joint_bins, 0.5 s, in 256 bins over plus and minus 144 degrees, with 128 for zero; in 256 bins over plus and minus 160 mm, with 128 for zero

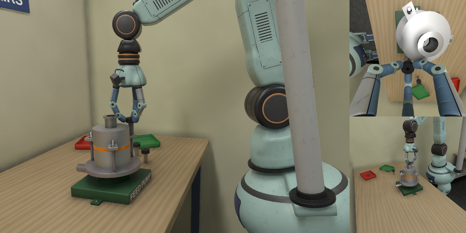R joints -16 -4 115 -4 58 46, 347 93 195, 0 0 -100, 88 -48 0, 23, tips 0 -19 146, 17 10 146, -15 10 146. Torso joints 165. Base. Camera 26 799 356, 25 -95 -20, -97 -26 0

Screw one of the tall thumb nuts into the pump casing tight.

128 128 128 128 128 128 53 128 116 132 142 136 135 115 138 135 128 128 128 128
